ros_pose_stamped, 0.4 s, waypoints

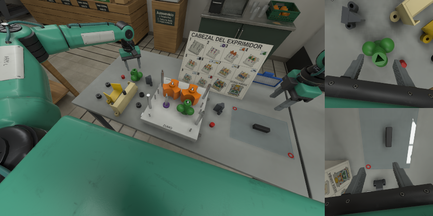R 541 -346 1000, -1 0 -100, -100 -9 1, 59. L 644 392 918, 0 0 -100, -61 79 0, 64. Base. Camera 121 22 1386, 51 17 -84, 32 -95 0
right_pose: {position: {x: 0.5411, y: -0.3463, z: 0.9997}, orientation: {x: 0.737, y: -0.676, z: -0.002, w: 0.002}}
right_gripper: {position: 0.0591}
left_pose: {position: {x: 0.6438, y: 0.3917, z: 0.9182}, orientation: {x: 0.325, y: -0.946, z: 0.000, w: 0.001}}
left_gripper: {position: 0.0636}
base: {forward: 0.0000, left: 0.0000, turn_left: 0.000}

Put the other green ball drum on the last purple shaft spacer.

right_pose: {position: {x: 0.5413, y: -0.3462, z: 0.9997}, orientation: {x: 0.737, y: -0.675, z: -0.002, w: 0.002}}
left_pose: {position: {x: 0.6440, y: 0.3921, z: 0.8904}, orientation: {x: 0.325, y: -0.946, z: 0.000, w: 0.001}}
base: {forward: -0.0002, left: 0.0000, turn_left: 0.000}
